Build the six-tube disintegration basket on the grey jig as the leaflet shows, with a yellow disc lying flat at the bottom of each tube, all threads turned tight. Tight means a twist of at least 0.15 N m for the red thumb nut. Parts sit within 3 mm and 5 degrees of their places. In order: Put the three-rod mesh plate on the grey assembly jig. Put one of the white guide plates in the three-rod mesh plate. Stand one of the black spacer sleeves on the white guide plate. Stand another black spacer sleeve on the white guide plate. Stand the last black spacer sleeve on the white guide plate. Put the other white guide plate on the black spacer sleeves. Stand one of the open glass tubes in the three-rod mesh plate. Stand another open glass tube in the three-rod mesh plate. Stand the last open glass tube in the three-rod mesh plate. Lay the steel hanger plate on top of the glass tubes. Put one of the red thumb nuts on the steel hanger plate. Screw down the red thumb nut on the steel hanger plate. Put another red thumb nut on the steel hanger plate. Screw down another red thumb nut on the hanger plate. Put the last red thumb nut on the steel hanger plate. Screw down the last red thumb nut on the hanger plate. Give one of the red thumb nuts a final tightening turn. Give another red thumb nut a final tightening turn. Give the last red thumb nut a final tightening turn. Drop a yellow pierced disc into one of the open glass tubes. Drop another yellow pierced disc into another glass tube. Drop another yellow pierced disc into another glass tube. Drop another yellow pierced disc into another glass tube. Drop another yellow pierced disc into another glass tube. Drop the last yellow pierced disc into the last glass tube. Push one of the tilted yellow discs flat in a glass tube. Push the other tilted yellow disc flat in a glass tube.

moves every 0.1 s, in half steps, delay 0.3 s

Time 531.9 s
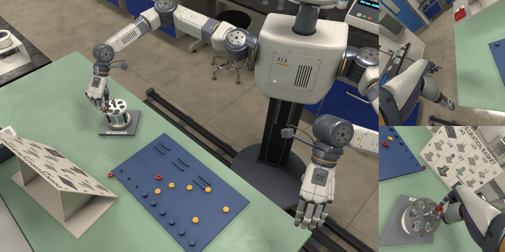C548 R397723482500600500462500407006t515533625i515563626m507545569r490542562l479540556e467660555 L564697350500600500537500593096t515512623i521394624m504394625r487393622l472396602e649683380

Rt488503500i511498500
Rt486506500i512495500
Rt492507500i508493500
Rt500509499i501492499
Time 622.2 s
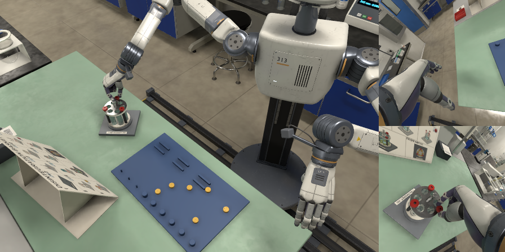C548 R408722497500600501401500487000t507536625i525558626m507544569r490541563l478541556e478639560 L564697350500600500537500593096t515512623i521394624m504394625r487393622l472396602e649683380

Ri498488496
hold
Rt502499500i497502500
Rt502496499i498505499
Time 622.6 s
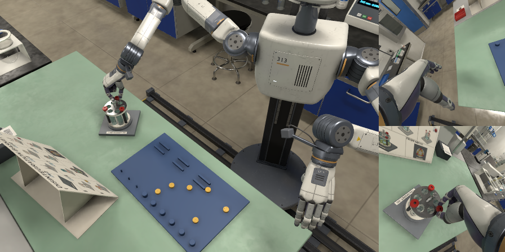C548 R408723497500600501401500487004t513534625i519561626m507544569r490541563l478541556e478639560 L564697350500600500537500593096t515512623i521394624m504394625r487393622l472396602e649683380

Rt501496499
Rt496497500i505503500
Rt489501500i510499500
Rt486505500i512495500
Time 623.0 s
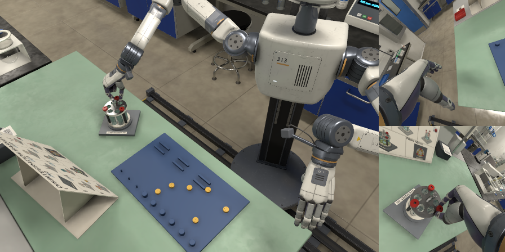C548 R408723497500600501401500487007t516531625i515563625m507544569r490541563l478541556e478639560 L564697350500600500537500593096t515512623i521394624m504394625r487393622l472396602e649683380

Rt490507500i509493500
Rt498508500i503492500
Rt506511499i497490498
Rt510512498i494488496
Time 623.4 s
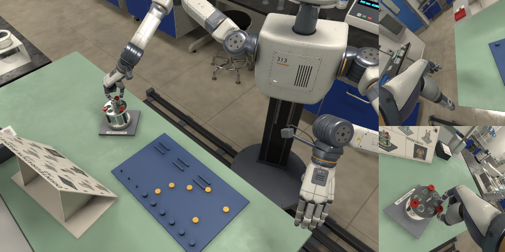C548 R408723497500600501401500487008t506531624i525564625m507544569r490541563l478541556e478639560 L564697350500600500537500593096t515512623i521394624m504394625r487393622l472396602e649683380

Rt511508499i495492497
Rt510507499i495492497
Rt510507498
Rt510508497i495492496
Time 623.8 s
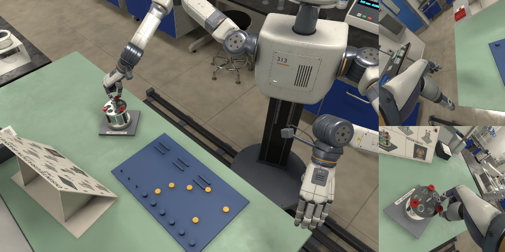C548 R408723497500600501401500487000t505538624i527557625m507544569r490541563l478541556e478639560 L564697350500600500537500593096t515512623i521394624m504394625r487393622l472396602e649683380

Rt511509497i495491496
Rt511510496i495491496
Rt511512496i496490496
Ri497489496
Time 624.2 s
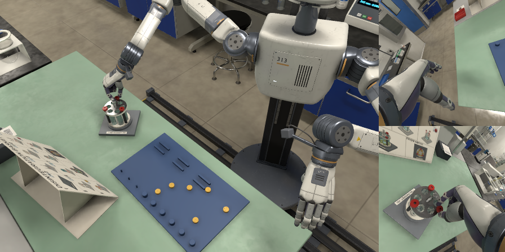C548 R408723497500600501401500487000t507536625i524558625m507544569r490541563l478541556e478639560 L564697350500600500537500593096t515512623i521394624m504394625r487393622l472396602e649683380

Ri498488496
Rt503500500i497501500
Rt502497500i498504500
Rt502496500i499504500
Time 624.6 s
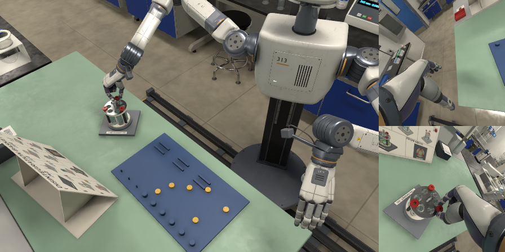C548 R408723497500600501401500487004t513533625i518561625m507544569r490541563l478541556e478639560 L564697350500600500537500593096t515512623i521394624m504394625r487393622l472396602e649683380

Rt498497499i502503500
Rt492500499i508500500
Rt487504500i512497500
Rt488506500i512494500
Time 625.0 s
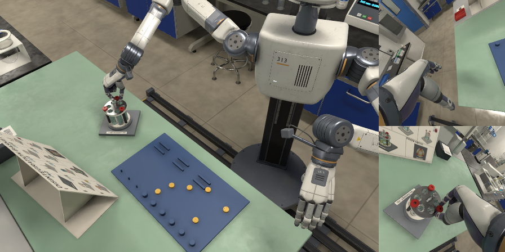C548 R408723497500600501401500487009t516530625i515565625m507544569r490541563l478541556e478639560 L564697350500600500537500593096t515512623i521394624m504394625r487393622l472396602e649683380

Rt494507500i506493499
Rt503510499i499491498
Rt509512499i494488497
Rt510512498i494488497
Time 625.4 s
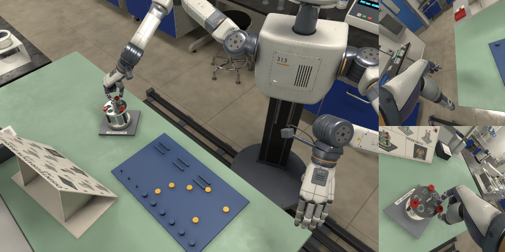C548 R408723497500600501401500487006t504532625i527563626m507544569r490541563l478541556e478639560 L564697350500600500537500593096t515512623i521394624m504394625r487393622l472396602e649683380

Rt510507499i495492498
Rt510507498
Rt511508498i495492496
Rt511509497i495491496
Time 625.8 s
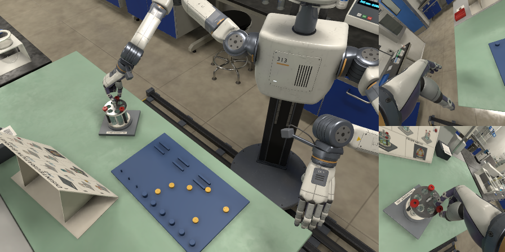C548 R408722497500600501401500487000t505538625i527557625m507544569r490541563l478541556e478639560 L564697350500600500537500593096t515512623i521394624m504394625r487393622l472396602e649683380

Rt512510496i495491495
Ri495490496
Rt511512496
Ri497488496
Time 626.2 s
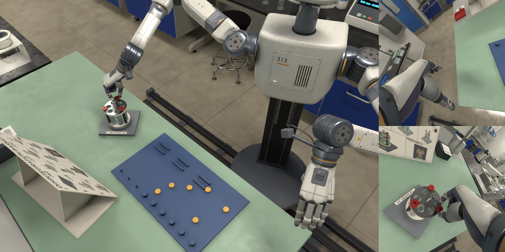C548 R408722497500600501401500487002t508535625i523560626m507544569r490541563l478541556e478639560 L564697350500600500537500593096t515512623i521394624m504394625r487393622l472396602e649683380

hold
Rt503498500i498502500
Rt502496500i500505500
Rt499496500i501504500
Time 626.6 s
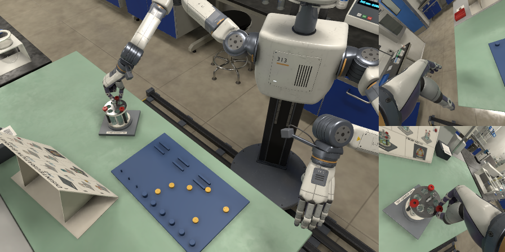C548 R408723497500600501401500487005t514533625i517562626m507544569r490541563l478541556e478639560 L564697350500600500537500593096t515512623i521394624m504394625r487393622l472396602e649683380

Rt494498500i506502500
Rt488502500i510498500
Rt486506500i512494500
Rt491508499i508493499
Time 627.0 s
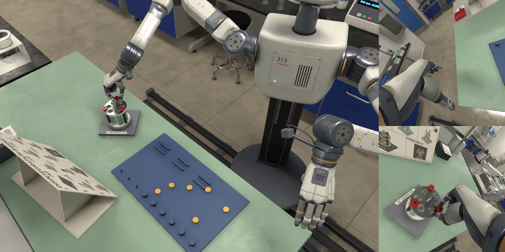C548 R408723497500600501401500487010t517529625i516565625m507544569r490541563l478541556e478639560 L564697350500600500537500593096t515512623i521394624m504394625r487393622l472396602e649683380

Rt500509499i502492499
Rt507511498i496490497
Rt510512498i494488496
Rt511507499i495492497
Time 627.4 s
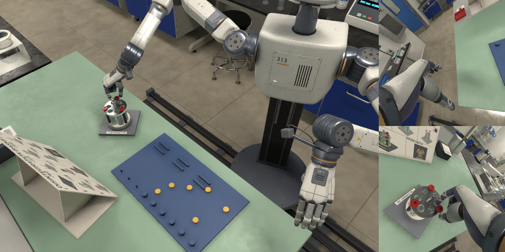C548 R408723497500600501401500487002t502535625i529560625m507544569r490541563l478541556e478639560 L564697350500600500537500593096t515512623i521394624m504394625r487393622l472396602e649683380

hold
Ri495492497
Rt510508498i495492497
Rt511509496i495491496
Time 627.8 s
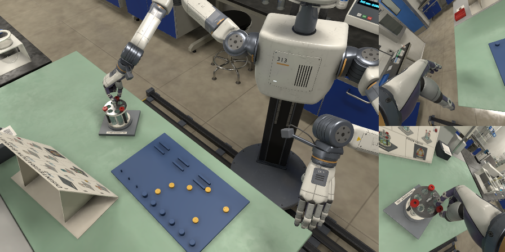C548 R408723497500600501401500487000t505538624i526557625m507544569r490541563l478541556e478639560 L564697350500600500537500593096t515512623i521394624m504394625r487393622l472396602e649683380

Rt511511496i495490496
Rt511512496i496489496
Rt509513496i497489496
Ri499488496
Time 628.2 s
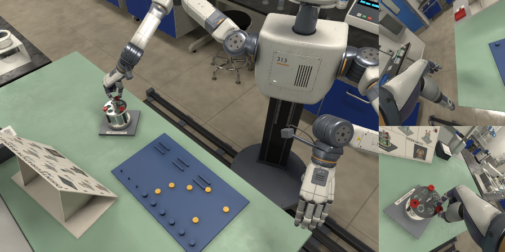C548 R408722497500600501401500487002t509535625i522559625m507544569r490541563l478541556e478639560 L564697350500600500537500593096t515512623i521394624m504394625r487393622l472396602e649683380

Rt503499500i498501500
Rt502496499i499504500
Rt501496499i499505499
Rt496497499i503503499
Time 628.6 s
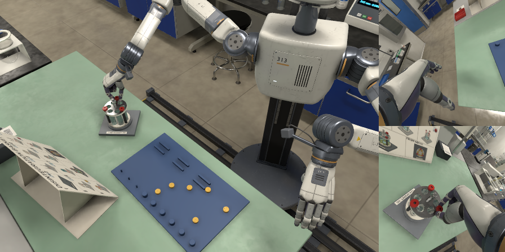C548 R408723497500600501401500487004t515533625i516561625m507544569r490541563l478541556e478639560 L564697350500600500537500593096t515512623i521394624m504394625r487393622l472396602e649683380

R500502500t490500500i509500500
Rt487505500i513496500
Rt489507500i511494500
Rt496508500i504493500
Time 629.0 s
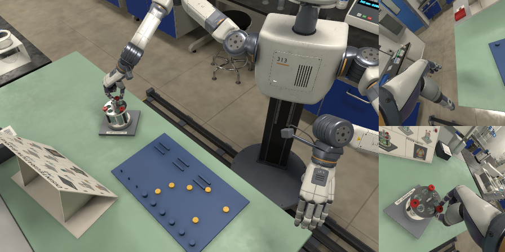C548 R408723497500600501401500487011t516529624i516566625m507544569r490541563l478541556e478639560 L564697350500600500537500593096t515512623i521394624m504394625r487393622l472396602e649683380

Rt504510499i497490498
Rt509512499i493487497
Rt511508499i495491497
hold
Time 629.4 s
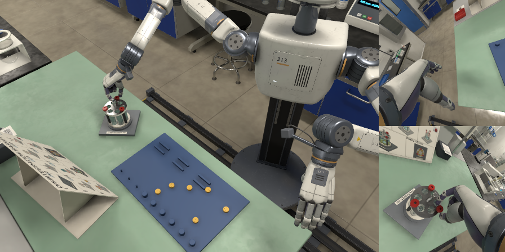C548 R408723497500600501401500487002t502535624i530560625m507544569r490541563l478541556e478639560 L564697350500600500537500593096t515512623i521394624m504394625r487393622l472396602e649683380

R500500500t510508498i496492497
Rt511508498i495492497
Rt511509497i494491496
Rt512510497
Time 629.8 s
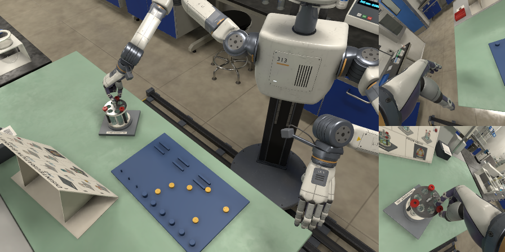C548 R408723497500600501401500487000t506537625i526557625m507544569r490541563l478541556e478639560 L564697350500600500537500593096t515512623i521394624m504394625r487393622l472396602e649683380

Rt511511496i495490496
Rt510512496
Rt510513496
Rt505500500i498500500
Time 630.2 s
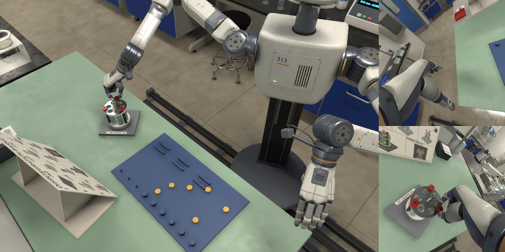C548 R408723497500600501401500487003t509534625i521560626m507544569r490541563l478541556e478639560 L564697350500600500537500593096t515512623i521394624m504394625r487393622l472396602e649683380

Rt503498499i498503499
Rt502496499i498504499
Rt499497499i501503499
Rt493499500i507501500
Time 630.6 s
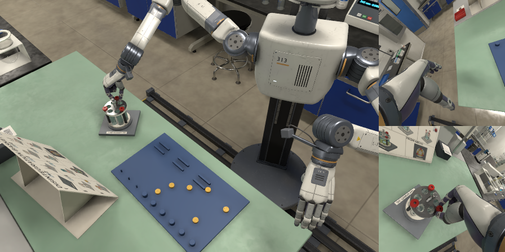C548 R408723497500600501401500487007t515532625i516563626m507544569r490541563l478541556e478639560 L564697350500600500537500593096t515512623i521394624m504394625r487393622l472396602e649683380

Rt488503500i512497500
Rt487507500i512494500
Rt492508500i507493500
Rt501509499i500492499
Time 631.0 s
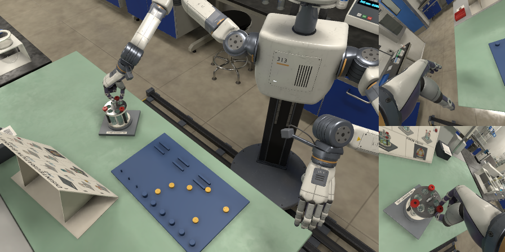C548 R408723497500600501401500487011t512529624i520566625m507544569r490541563l478541556e478639560 L564697350500600500537500593096t515512623i521394624m504394625r487393622l472396602e649683380

Rt508511499i495489498
Rt510512498i494488496
Rt511508499i495491497
Ri495492497
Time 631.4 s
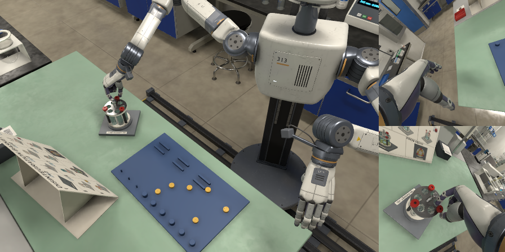C548 R408723497500600501401500487000t502537624i529558625m507544569r490541563l478541556e478639560 L564697350500600500537500593096t515512623i521394624m504394625r487393622l472396602e649683380

Rt511508498
Rt511509497i495491496
Rt512510497i495491496
Rt512511496i495490495
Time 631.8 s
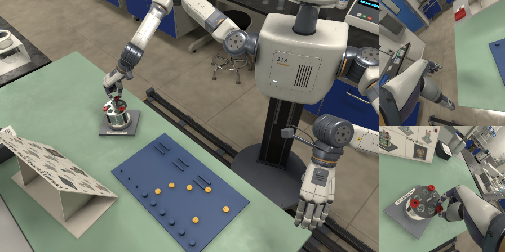C548 R408723497500600501401500487000t506536625i525558626m507544569r490541563l478541556e478639560 L564697350500600500537500593096t515512623i521394624m504394625r487393622l472396602e649683380

Ri495489496
Rt511513496
hold
Rt503499500i499501500
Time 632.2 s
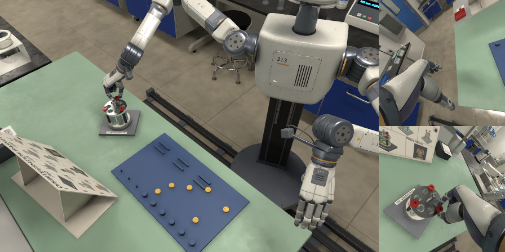C548 R408723497500600501401500487004t510534625i520561625m507544569r490541563l478541556e478639560 L564697350500600500537500593096t515512623i521394624m504394625r487393622l472396602e649683380

Rt501495500i499504500
Rt499495499i500504499
Rt495498499i504502499
Rt489501500i510499500
